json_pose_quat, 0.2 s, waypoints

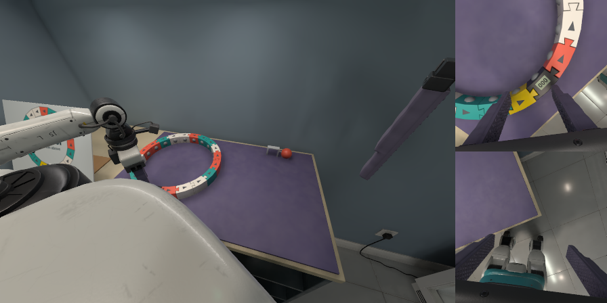R 371 -42 336, 0 0 -100, 0 -100 0, 128. L 157 496 68, -1 -1 -100, -14 -99 1, 72. Base. Head 46 40. Camera 129 61 489, 53 55 -64, 72 -70 0
{"right": {"position": [0.371, -0.042, 0.336], "rotation": [0.001, -1.000, 0.000, -0.001], "gripper": 0.128}, "left": {"position": [0.157, 0.496, 0.068], "rotation": [0.003, 0.998, -0.070, -0.004], "gripper": 0.072}, "base": [0.000, 0.000, 0.000], "head": [0.800, 0.701]}

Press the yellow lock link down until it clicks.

{"left": {"position": [0.159, 0.489, 0.068], "rotation": [0.007, 0.995, 0.096, 0.000]}}
